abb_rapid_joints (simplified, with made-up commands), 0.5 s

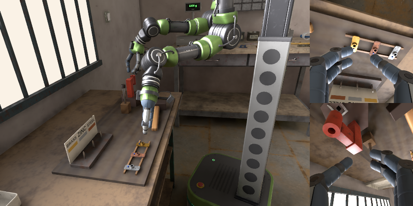R joints -49 22 74 -26 -58 -102, 501 260 1005, 6 44 -90, -98 20 4, 30, tips 0 -24 145, 12 23 147, -12 23 147. L joints 63 -13 102 -34 -61 -112, 212 573 911, 12 11 -99, -47 88 4, 30, tips 0 24 145, 12 -23 147, -12 -23 147. Torso joints 805. Base. Camera -171 1097 1300, 50 -76 -42, -85 -52 -6
T_ROB_R: MoveAbsJ [-49.5,21.8,73.7,-26.2,-58.4,-102.3], v10, fine, tool0;
T_ROB_R: g_MoveTo 29.6;
T_ROB_R: Set_thumb [0.0,-24.0,145.2];
T_ROB_R: Set_index [11.5,22.7,146.6];
T_ROB_R: Set_middle [-11.5,22.7,146.6];
T_ROB_L: MoveAbsJ [62.5,-12.5,101.6,-34.0,-60.5,-111.7], v10, fine, tool0;
T_ROB_L: g_MoveTo 29.9;
T_ROB_L: Set_thumb [0.0,24.2,145.3];
T_ROB_L: Set_index [11.5,-22.8,146.7];
T_ROB_L: Set_middle [-11.5,-22.8,146.7];
Set_torso [805.4];
Set_base [0.0,0.0,0.0];

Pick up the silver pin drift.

T_ROB_R: MoveAbsJ [-57.6,36.5,46.8,-38.1,-53.3,-84.9], v300, fine, tool0;
T_ROB_R: g_MoveTo 29.7;
T_ROB_R: Set_thumb [0.0,-24.3,145.2];
T_ROB_R: Set_index [11.5,22.7,146.2];
T_ROB_R: Set_middle [-11.5,22.7,146.2];
T_ROB_L: MoveAbsJ [64.8,-12.5,93.6,-26.4,-46.5,-129.3], v100, fine, tool0;
T_ROB_L: g_MoveTo 29.6;
T_ROB_L: Set_thumb [0.0,24.1,145.1];
T_ROB_L: Set_index [11.5,-22.6,146.2];
T_ROB_L: Set_middle [-11.5,-22.6,146.2];
Set_base [0.0,-0.1,0.0];
